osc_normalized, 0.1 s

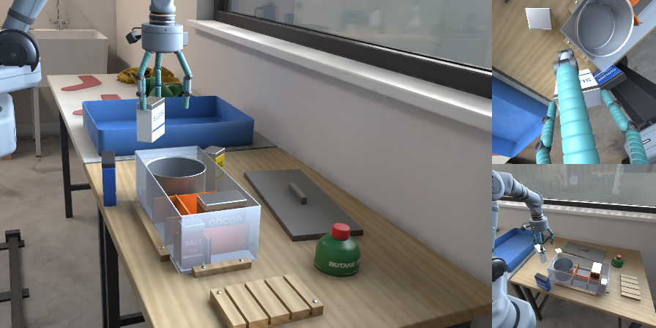R 508 92 228, 0 0 -100, -8 -100 0, 107. Base. Camera 166 -1205 554, 39 86 -34, 92 -39 5

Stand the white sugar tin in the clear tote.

[-0.018, -0.166, 0.037, -0.008, -0.006, 0.098, -0.53, 0.000, 0.000, 0.000]
